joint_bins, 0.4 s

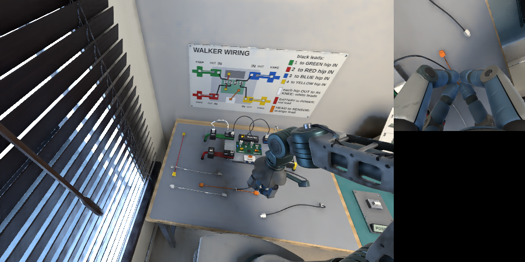R joints 77 -111 8 126 0 46 -78, 353 6 169, 1 0 -100, -37 93 0, 7, tips 0 -14 157, 14 0 158, 0 12 157, -14 0 158. Torso joints 578. Base. Camera 17 178 806, 65 13 -75, 19 -98 0

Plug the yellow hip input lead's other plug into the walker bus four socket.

135 123 150 130 128 104 110 10 128 128 128 128 128 128 128 128 128 128 128 128 128 128 128 128
